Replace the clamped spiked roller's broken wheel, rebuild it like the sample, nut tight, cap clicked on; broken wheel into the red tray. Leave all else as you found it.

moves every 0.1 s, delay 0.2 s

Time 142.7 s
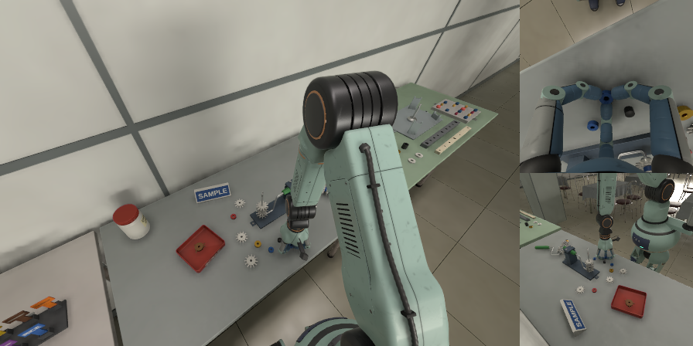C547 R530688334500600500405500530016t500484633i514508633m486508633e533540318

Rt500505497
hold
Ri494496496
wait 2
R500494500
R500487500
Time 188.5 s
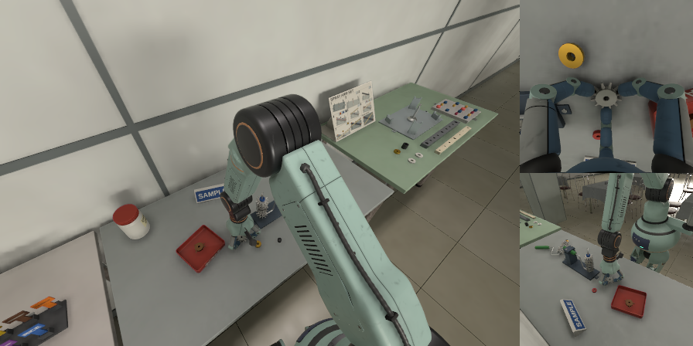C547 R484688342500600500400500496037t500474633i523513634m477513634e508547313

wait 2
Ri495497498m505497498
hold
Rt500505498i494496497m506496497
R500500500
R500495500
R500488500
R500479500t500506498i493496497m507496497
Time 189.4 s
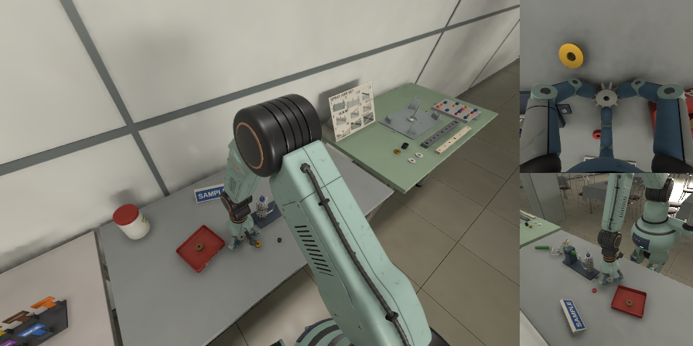C547 R484687342500600500400500496034t500475632i522513632m478513632e508547313

R501471501
R503462503
R505454506
R508449510
R512450513
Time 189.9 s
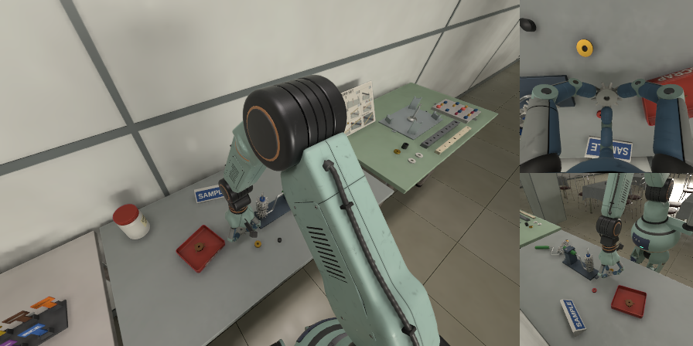C547 R485672343500600500400500496034t500475633i522513632m478513632e512538307

R516452518
R520456522
R524463527
R527470530
R524484527
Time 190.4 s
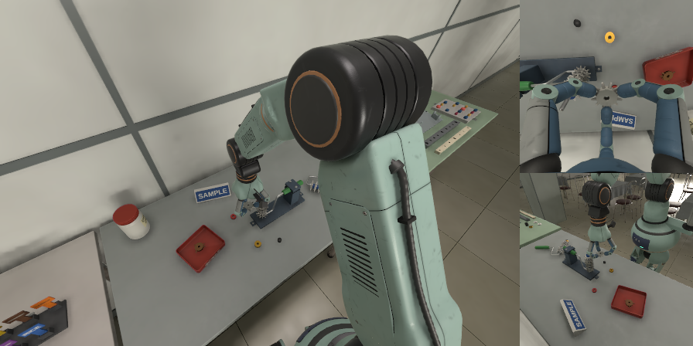C547 R493646353500600500400500496034t500475633i522513632m478513632e524525298

R519496522
R512505514
R505507506
R501505501
R500503500
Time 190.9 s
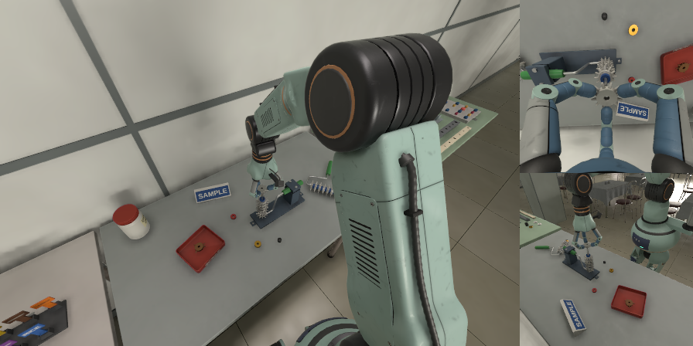C547 R503641364500600500400500496034t500475633i522513632m478513632e529525300

hold
hold
hold
R500502500
R500505500
R500506500
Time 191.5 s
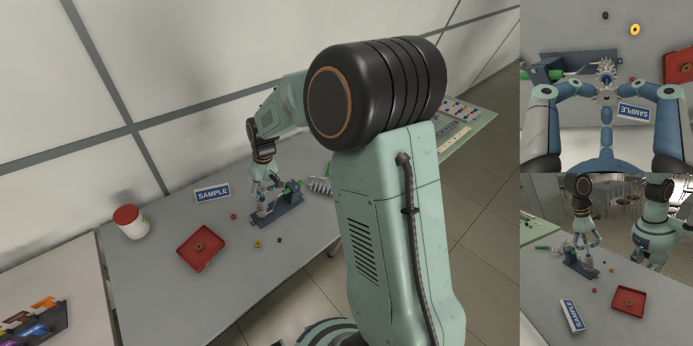C547 R503642364500600500400500496034t500475633i522513632m478513632e529526301

R500506500
R500507500
R500508500
R500510500
R500512500
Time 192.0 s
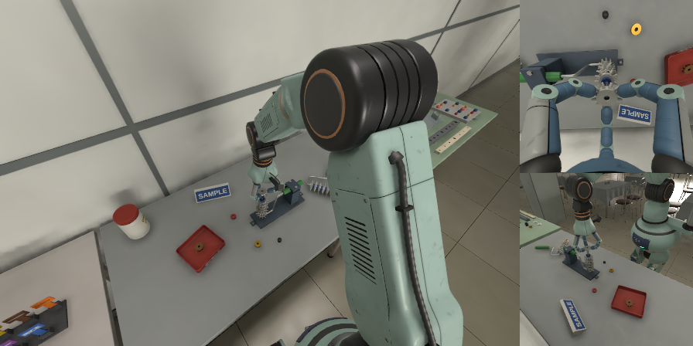C547 R503646364500600500400500496034t500476633i522513632m478513632e529527303

R500514500
R500514500
R500511500
R500508500i492495496m507495496
Rt500502498i496497498m504497498
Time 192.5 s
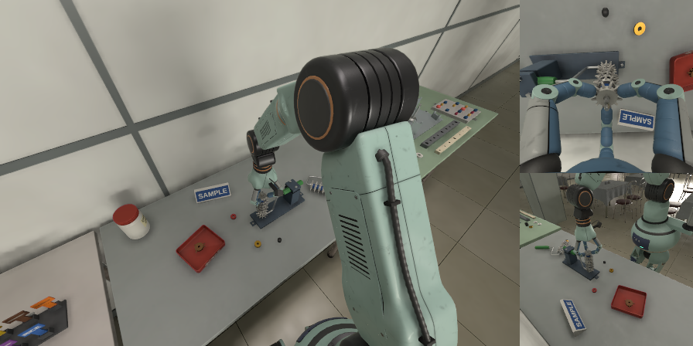C547 R503652364500600500400500496034t500476633i522513632m478513632e527530306

Rt500496500i502501500m498501500
Rt500492502i507504502m493503502
Rt500491502i508504502m492504502
Ri506504502m493504502
Rt500498501i502501501m497502501
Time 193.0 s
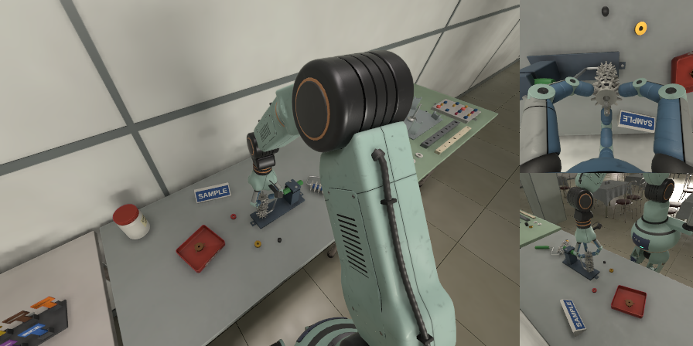C547 R503654364500600500400500496043t500470634i525515633m475514633e527530307

Rt500500501
Rt500501500
Rm501500500
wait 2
R500497500
R500494500
R500488500
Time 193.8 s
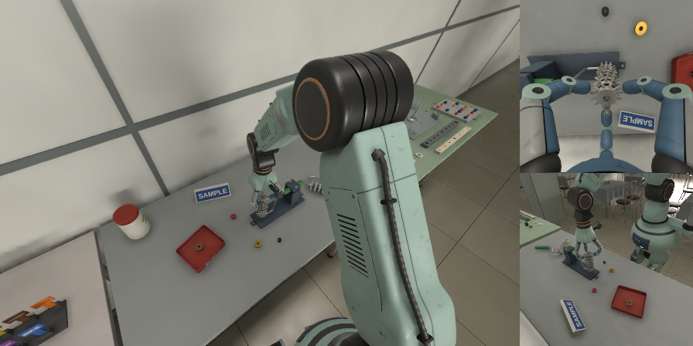C547 R503654364500600500400500496050t500467634i529517635m471517634e527530307

R500483500
R500478500
R499476500500501500500
R493480500500505500500
R484487501500509500500t500504498i496498498m504497498
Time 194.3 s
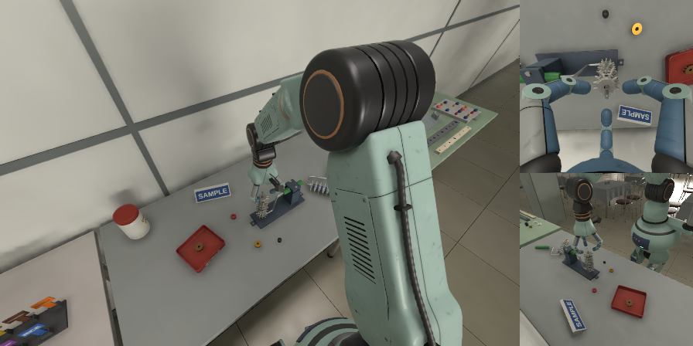C547 R503645364500600500400500496050t500467634i529517635m471517634e529527303

R466499503500513500500
R449511503500515499500
R446525503500515499500i496498499m504498499
R453538503500515500500t500501500
R468551502500511501500m502499500
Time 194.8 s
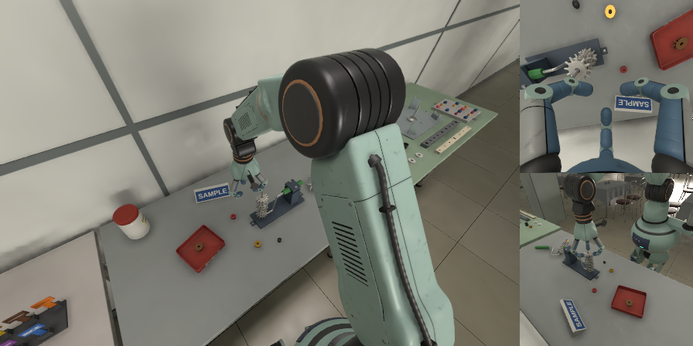C547 R486644365501600500401501517042t500471633i525515633m475514633e523529303

R482558501500506501500i497498499m503498499
R492559500t500502499i495497498m505497498
R498553500i499499500m501499500
R501543500501500501500t500502500i502501501m498501501
R501530500
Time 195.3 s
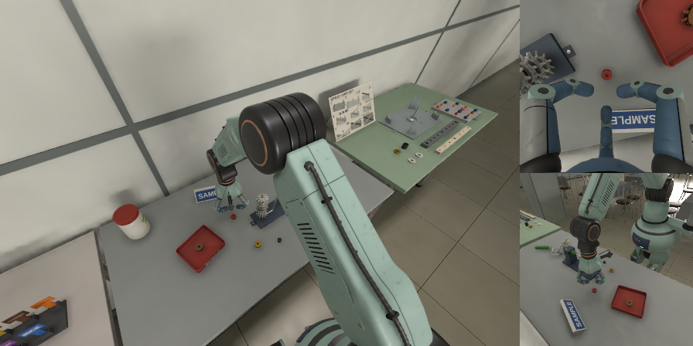C547 R474672365501600499405501530033t500473632i520512631m480512631e510547314

R500517500
R500508500
hold
hold
hold
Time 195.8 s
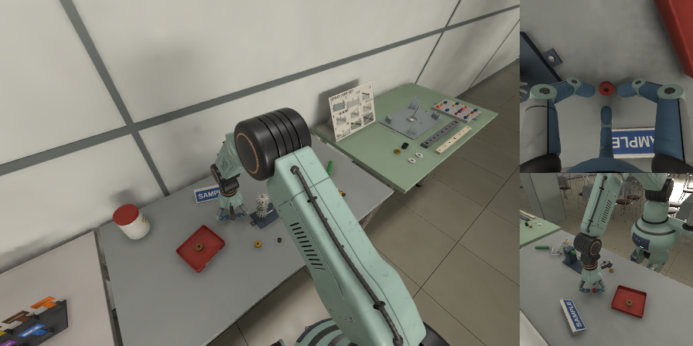C547 R474683365500600500405500531036t500474632i522513633m478513632e507556319

R500502499
R500504498
R501508498
R501511499
R500511500
R500507500
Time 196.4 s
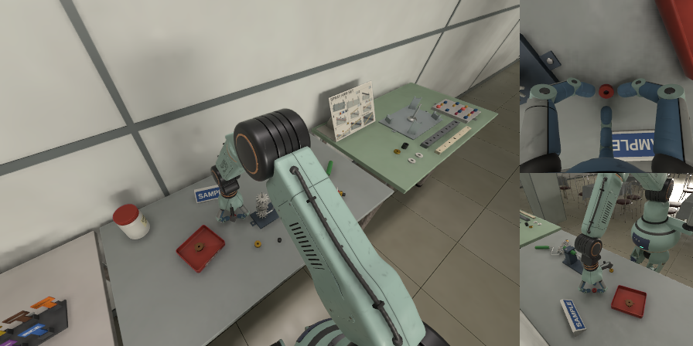C547 R474685365500600500405500530036t500474632i522513633m478513632e506556319

hold
hold
Rt500505500i496498500m504498500
hold
Ri496498500
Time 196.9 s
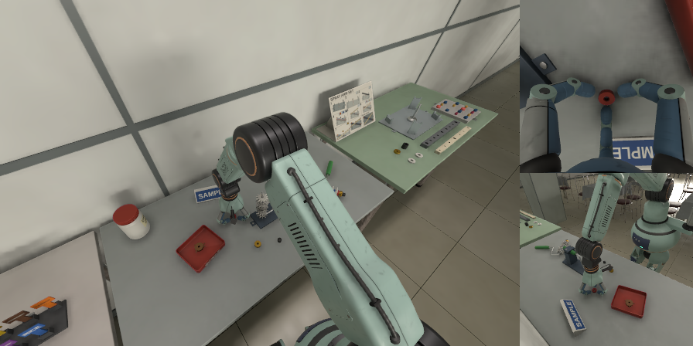C547 R474688365500600500405500531036t500474632i522513632m478513632e506558320

Rt500503500i496498500m504498500
Ri496498501
Rt500503501i496497501m504498501
Rt500503501i496497501m503498501
Rt500504500i501500500m500500501
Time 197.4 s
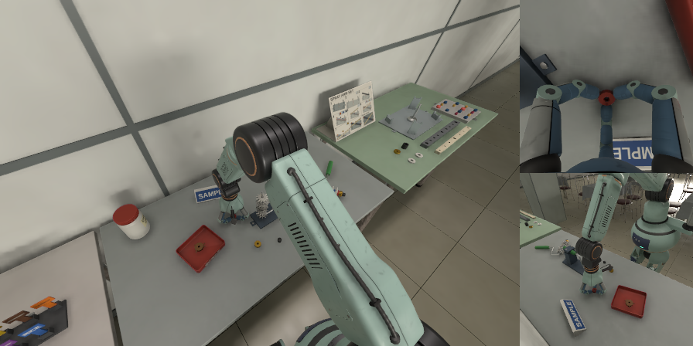C547 R474688365500600500405500531022t500480632i516510632m483510632e506558320

Rt500500499i498499499m502499499
Rt500502497i495497496m505497496
Rt500504497i491495495m508495495
Rt500505497
hold
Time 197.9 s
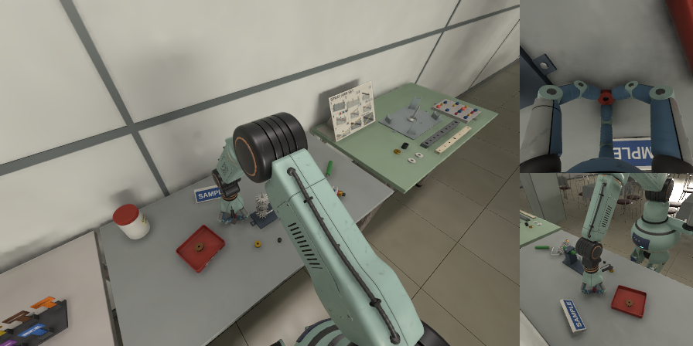C547 R474688365500600500405500530019t500482632i515508632m485509632e506558320

hold
R500495500
R500488500
R499478500
R500470500
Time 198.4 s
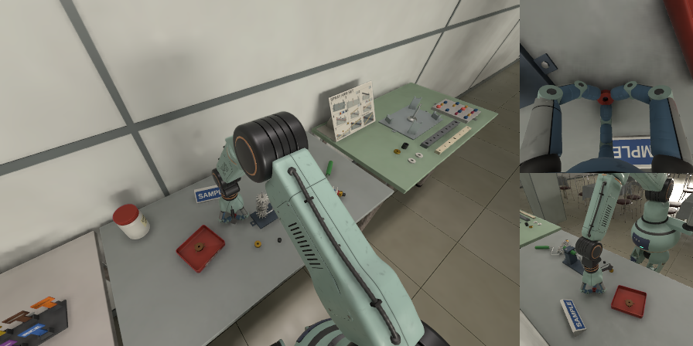C547 R474687365500600500405500531018t500482632i514508632m485508632e506558319

R501461500
R503453500
R508449500
R515448499
R523450499
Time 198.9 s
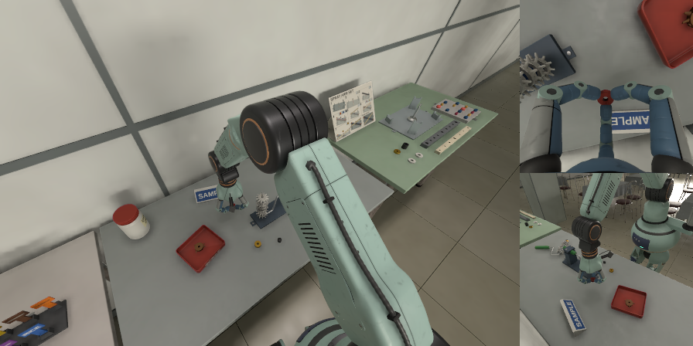C547 R475667365500600500405500530018t500482632i514508632m485508632e510546314

R531456499
R538465499
R543474499
R540487499
R532498499
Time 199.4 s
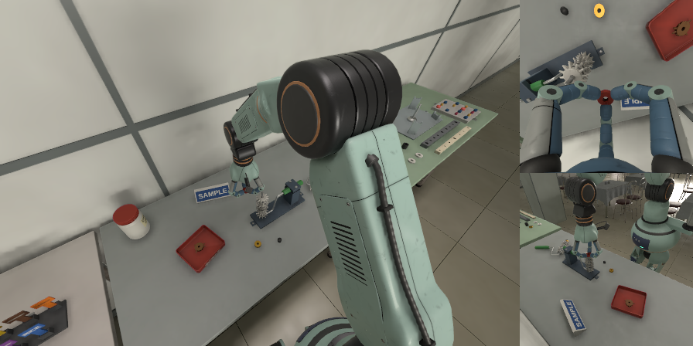C547 R491643364500600500405499531018t500482632i514508632m485508632e522530303

R520504499
R508505500
hold
R500502500
hold
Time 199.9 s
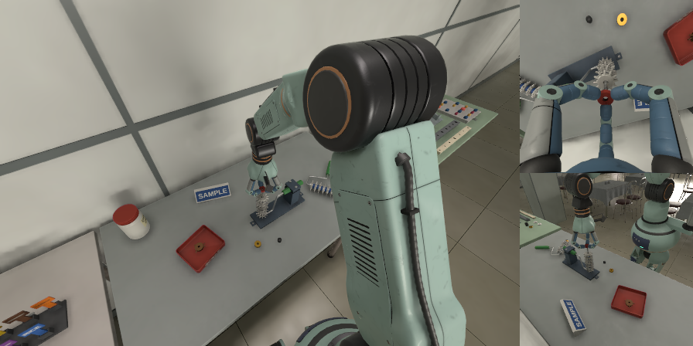C547 R503643364500600500405500531018t500482632i514508632m485508632e529526301

hold
hold
R499502500
R500504500
R500506500
R500507500
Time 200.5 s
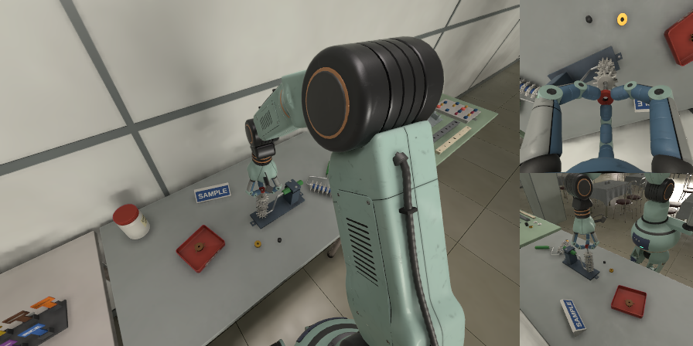C547 R503644364500600500405500530018t500482632i514508632m485508632e529526301

R500507500
R500507501
R500508501t500503498i494498496m506497496
R500509501t500503499i494499497m505497497
R500510500t500504498
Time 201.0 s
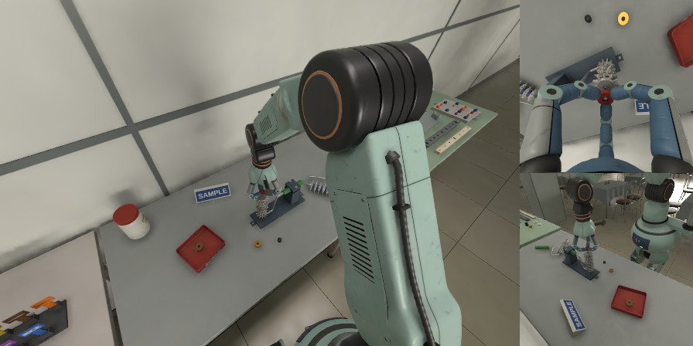C547 R503647364500600500405500530018t500482632i514507632m485508632e528527303

R500510500t500503498
R500508501i495499497
R500506501t500502499i496499498m504498498
Rt500501500i498500500m501499500
Rt500499500i501500500m499501500
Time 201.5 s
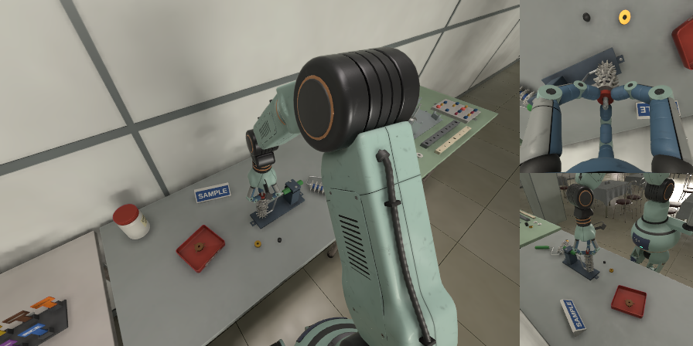C547 R503652364500600500405500530018t500482632i514508632m485508632e527529305

Rt500497500i502501500m497502500
Rt500495500i504503500m496503500
R500501500t500492501i508505500m494504500
Rt500495500
Rt500498500i504502500
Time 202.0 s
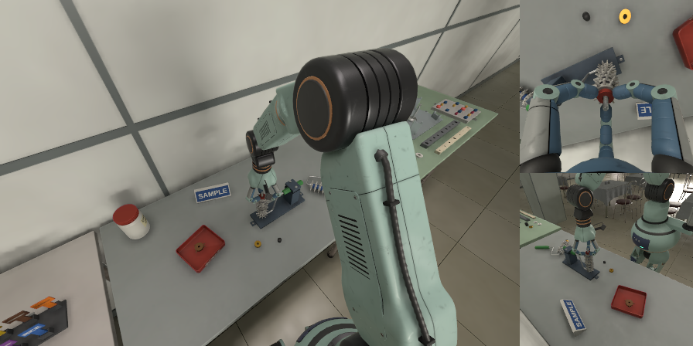C547 R503652364500600500405500530026t500478632i517510632m481510632e527530306

hold
hold
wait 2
R500495500
R500489500
R500480500
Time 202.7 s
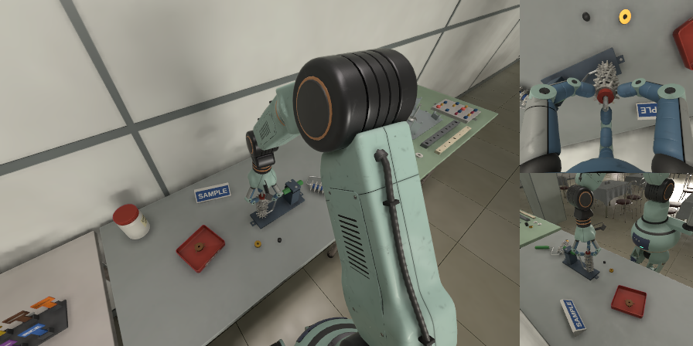C547 R503652364500600500405500530036t500474632i523513632m478513632e527530306

R500474499500499500500t500499500i500501500
R499476495500494500500
R498486488500488500500
R496500473499484500500
R495515459499482500500
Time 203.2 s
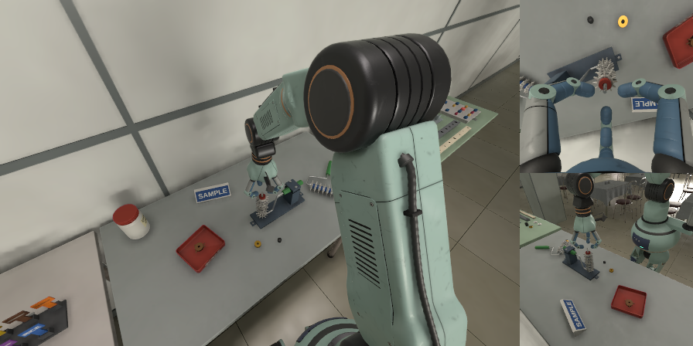C547 R503641362500600500403500525036t500473632i523513632m478513632e529525300

R494530456500482500500
R495542459500482500500
R496551467500482500500
R497555475500482500500
R498553483499483500500
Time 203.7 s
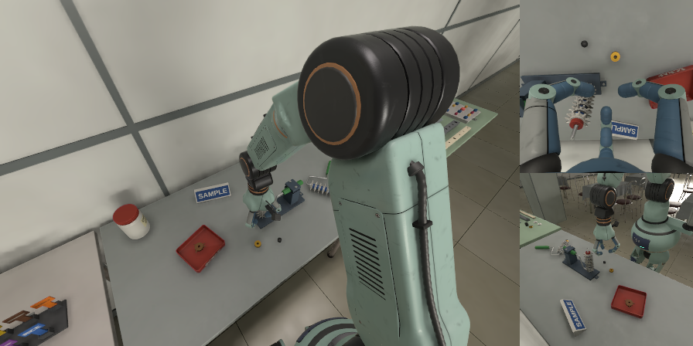C547 R500655342500600500400500492037t500473632i523513632m478513632e527523296

R499547490499485501500
R500537495500489501500
R500528498501492500500
R500516499501495500500
R500507500500498500500
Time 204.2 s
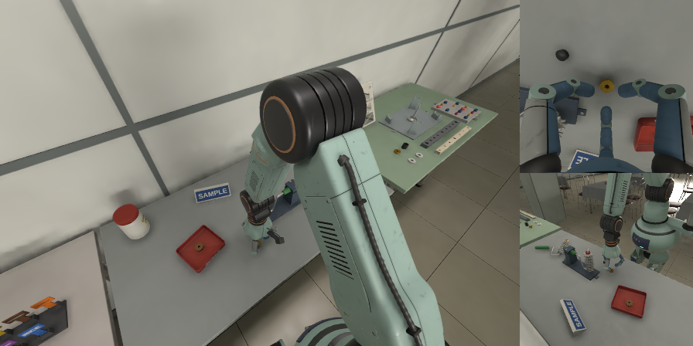C547 R499680335500600500406500465037t500473632i523513632m478513632e517536308

hold
R500500500
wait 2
R500503500
R500506500
R500510500
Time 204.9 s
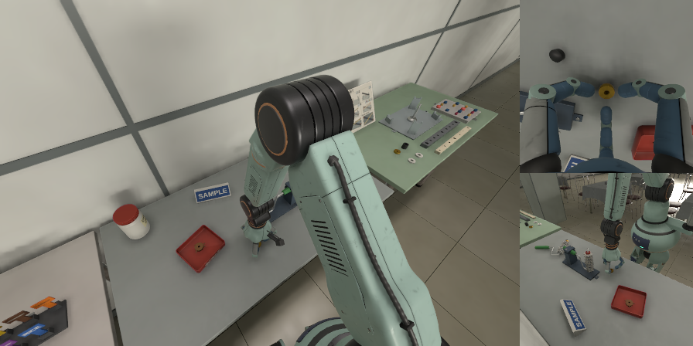C547 R499683335500600500407500462037t500473632i523513632m478513632e516539311

R500511500
R500508500
R501505500
hold
hold
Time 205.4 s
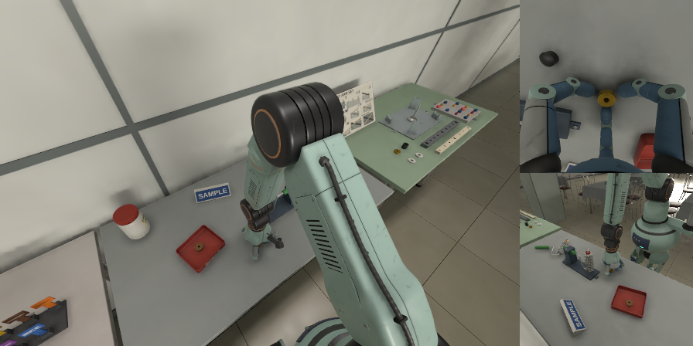C547 R499688335500600500407500462037t500473632i523513632m478513632e514542313

Rt500505501i497498501m503498501
hold
Rt500505500i496497500m504498500
Rt500504500i496497500m504498500
Ri496497500m504498500
Rt500503500i496498500m504498500
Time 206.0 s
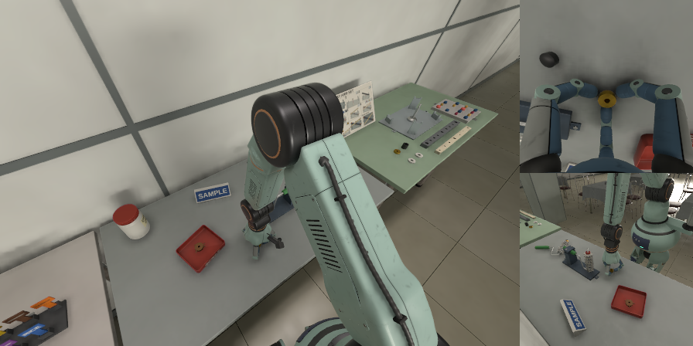C547 R499688335500600500407500462029t500478633i520512633m481511632e514543313

Rt500503500i500501500m500500501
Rt500499499i499500499m501500499
Rt500502498i495497497m505497497
Rt500505496i490494494m509495494
Rt500507496i489493493m511494493
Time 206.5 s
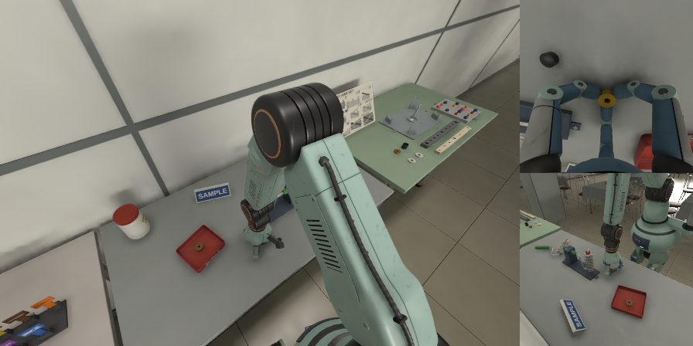C547 R499688335500600500407500462023t500481633i517510633m483510633e514543313

Rm510495494
Ri490495494
hold
hold
R500494500
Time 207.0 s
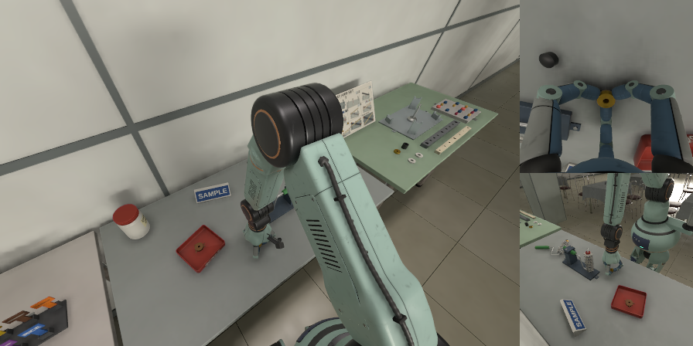C547 R499688335500600500407500462020t500482632i516508632m485508631e514543313

R500487500500499500500
R500479500500493500500
R500472501500486500500
R500462503500479500500
R500453506499475500500
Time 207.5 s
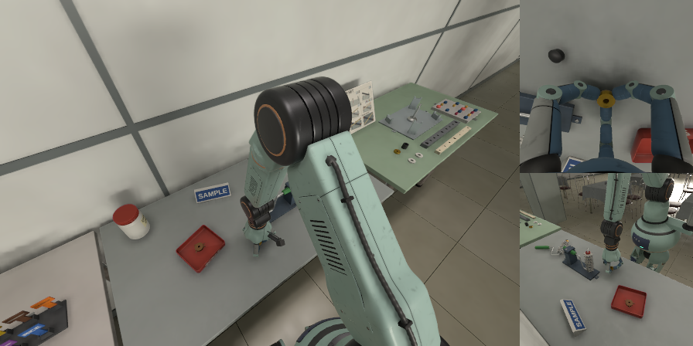C547 R499683335500600500409500458020t500482632i515509632m485508631e516539310

R501450510499473500500
R502449515500471500500
R503451522500470500500
R503454529499469500500
R505464536499470500500
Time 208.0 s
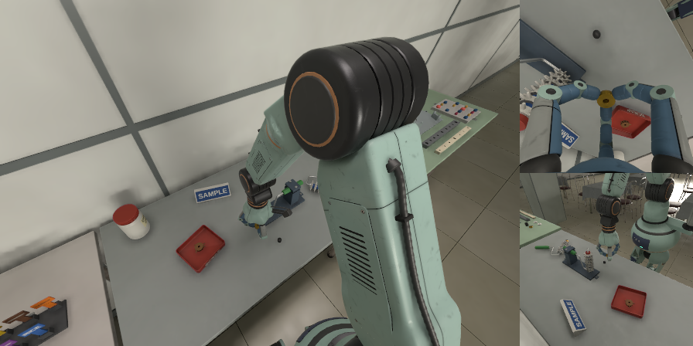C547 R500659340500600500437500422020t500482632i515509632m485508631e525524297

R505473541500470500500
R505486539500472500500
R504499532500476500500
R503505520500480500500
R501506508501485500500i491494494
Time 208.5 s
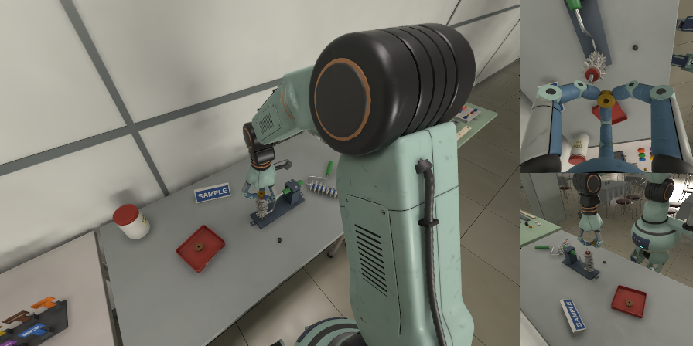C547 R502641358500600500488500401020t500482632i515509632m485508631e530523297

R500504502501491500500
R500501500500496500500
R500500500
hold
hold
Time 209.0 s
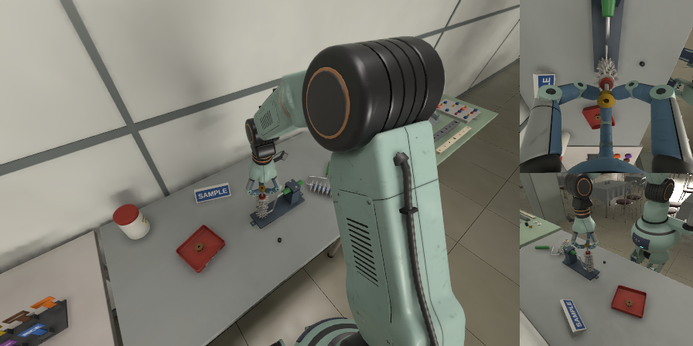C547 R503643364500600500513500401020t500482632i516508632m485508631e529526301

hold
R500502500
R500504500
R500506500
R500506500
R500507500
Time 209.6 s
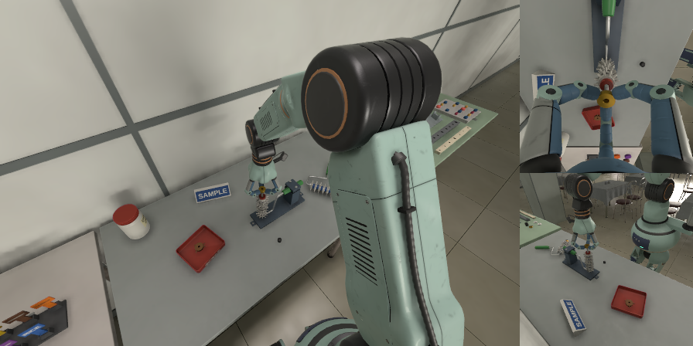C547 R503644364500600500513500401020t500482632i516508632m485508631e529526302

R500507500
R500507500
R500506500
R500506500
R500505500
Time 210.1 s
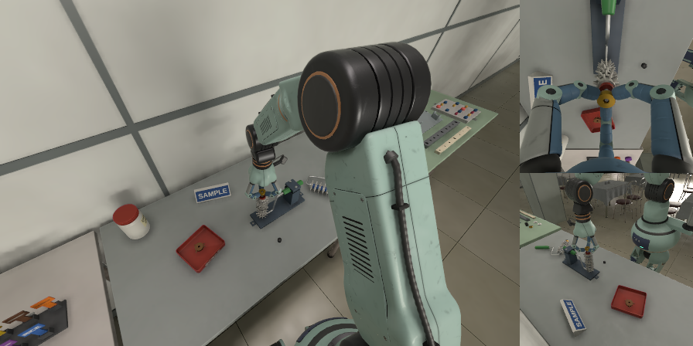C547 R503648364500600500513500401020t500482632i516508632m485508631e528528304

hold
hold
R500500501500524500500
R500500501501548500500
R500500501501559500500
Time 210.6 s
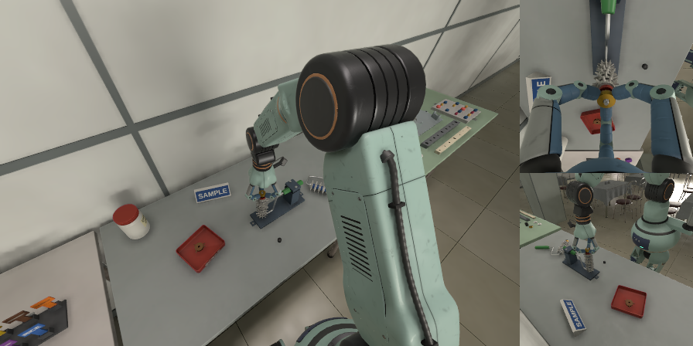C547 R503649364500600500509500400020t500482631i516508632m485509631e528528304

R500500501500559500500
R500500501500560500500
R500500501500558499500
R500500500500558499500
R500500500500558500500
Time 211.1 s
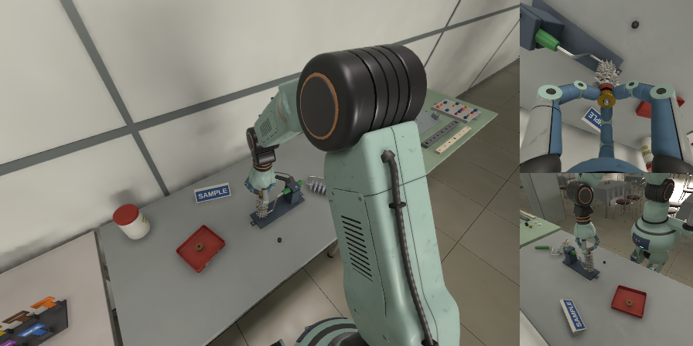C547 R503649364500600500416500446020t500482631i516508632m485509631e528528304

R500500501500560500500
R500500500500560500500
R500500500500559500500
R500500500500559500500
R500500500500558499500
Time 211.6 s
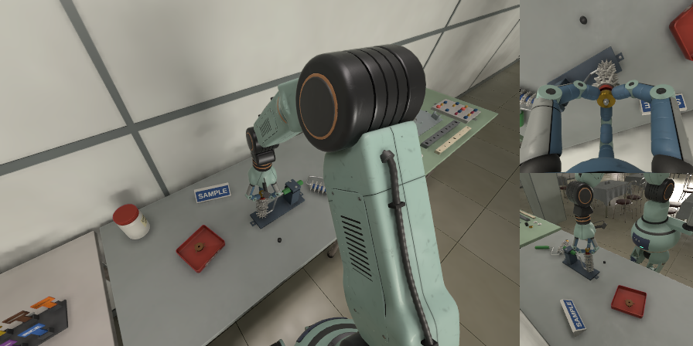C547 R503649364500600500413500550020t500482631i516508632m485509631e528528304

R500500500500559499500
R500500500500558500500
R500500500501559500500
R499500500501558499500
R499499500500558500500
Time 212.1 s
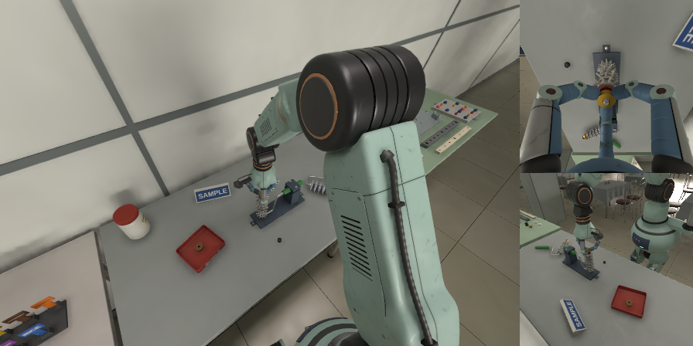C547 R503649364500600500505500600020t500482632i516508632m485509631e528529305

R500500501500558500500
R500500501500559499500
R499499500500559499500
R499500500501559500500
R500500501501559500500
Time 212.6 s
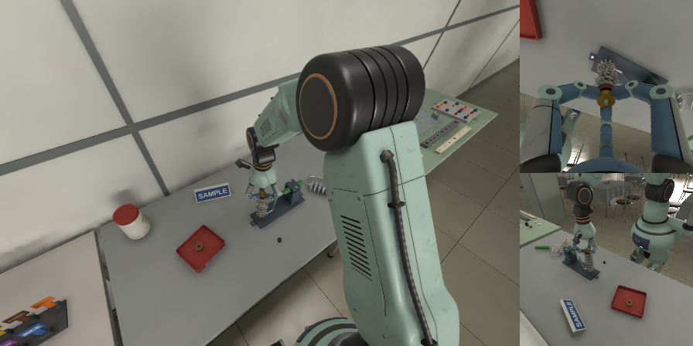C547 R503649364500600500591500542020t500482632i516508632m485509632e528529305

R500499501500559499500
R499500501500560499500
R499500501500555500500
R500499501500534500500
R500499501500513500500
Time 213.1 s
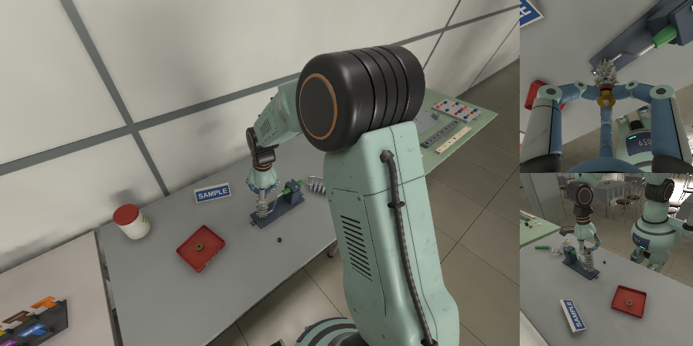C547 R503650364500600500579500439019t500482631i516508632m485509632e528529305

hold
hold
Rt500504498i492496495m507495496
Rt500501500i497499499m503498499
R500500501t500499500i501500500m499501500
Rt500497500i503501500m498502500
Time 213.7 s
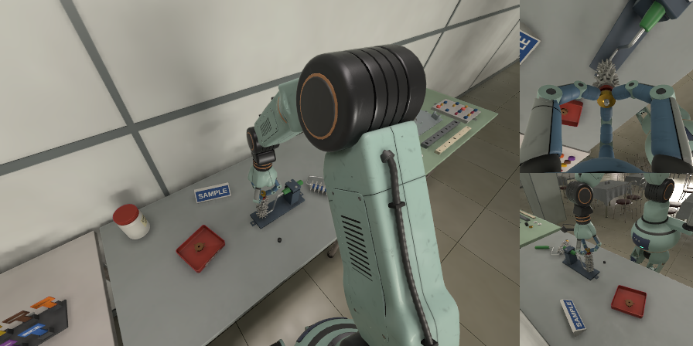C547 R503649364500600500564500423020t500482631i516508632m484509632e528528304

Rt500496499i503501499m497502499
hold
hold
Rt500499500i501501500
R500500500500496500500t500499501i501501501m499500501
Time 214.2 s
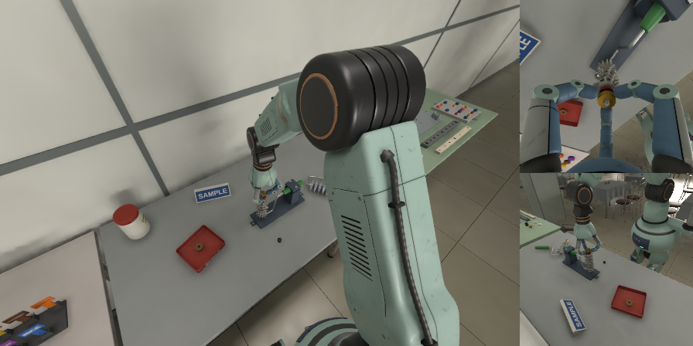C547 R503649364500600500565500424027t500478631i519510632m481511632e528529304

R500500500500476500500i501501501
R500500500500454500500i501501501
R500500500500444500500
R500500500500442500500m500501500
R500500500500442501500
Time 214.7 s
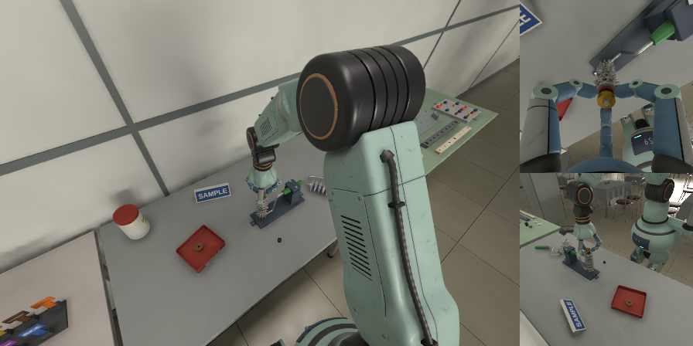C547 R503649364500600500587500450030t500476632i520511632m480511633e528529304

R500500500500442501500
R500500500500441500500
R500500500499441500500
R500500500499442500500
R500500500500441501500
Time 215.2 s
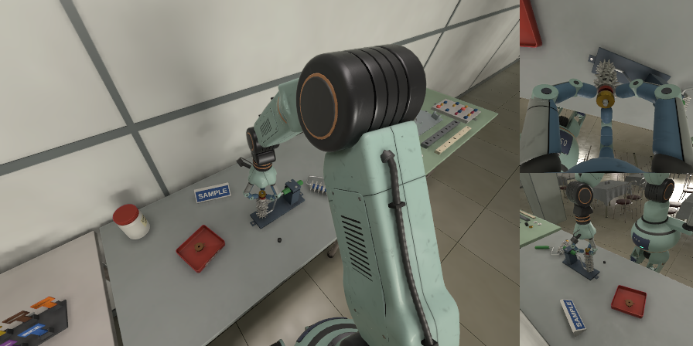C547 R503649364500600500584500554031t500476632i520511632m480512633e528528304

R500500500500441501500
R500500500500441500500
R500500500500442500500
R500500500499442500500
R500500500499442500500
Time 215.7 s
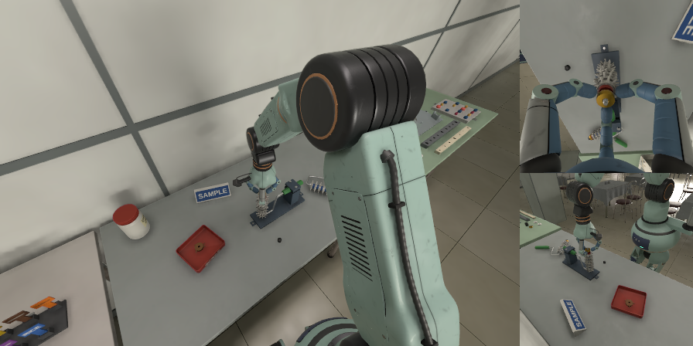C547 R503649364500600500491500600031t500476632i520511632m480512633e528529304

R500500500500441500500
R500500500500443501500
R500500500500442501500
R500500500500441500500
R500500500500441500500
